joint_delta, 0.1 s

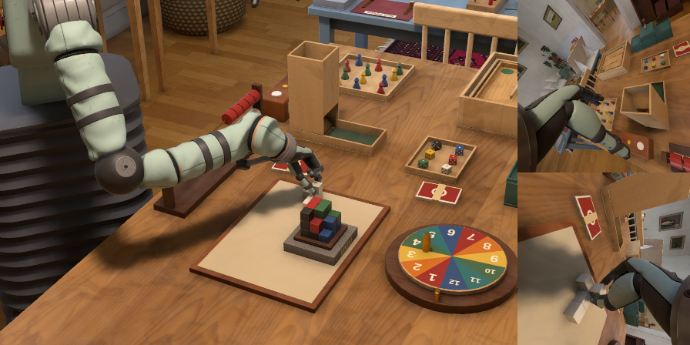R joints 7 36 -11 98 45 -54 -23, 484 -341 47, 35 -36 -86, 71 70 0, 7, tips 13 25 105, 13 54 105, 6 36 62. L joints 65 10 -30 98 77 -149 111, 514 -3 336, 0 0 -100, -100 0 0, 81, tips 13 10 103, 18 -89 104, 3 -89 105. Torso joints 288. Base. Camera -13 -1770 1038, 21 82 -53, 96 -28 -5

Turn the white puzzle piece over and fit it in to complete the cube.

R500500500500500500500493t502516495i503485495m500500497 B500500500
